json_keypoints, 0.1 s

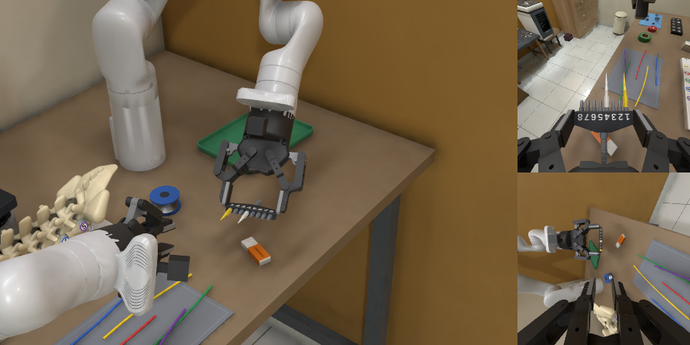R 414 -3 994, -16 88 -46, 14 -44 -89, 24. L 419 204 922, 24 -74 -63, -94 -33 3, 79. Camera 965 -546 1640, -47 66 -58, 83 56 -3
{"right": {"points": [433.6, -108.2, 1048.7, 411.4, 6.5, 1013.6, 417.5, -12.6, 974.6]}, "left": {"points": [390.3, 292.3, 997.4, 372.4, 187.4, 923.3, 465.4, 219.9, 920.4]}}

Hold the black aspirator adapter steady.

{"right": {"points": [431.9, -79.6, 1023.2, 410.6, 36.9, 994.0, 414.0, 19.3, 954.0]}, "left": {"points": [396.4, 271.7, 998.3, 374.0, 168.2, 926.6, 460.5, 188.1, 925.8]}}
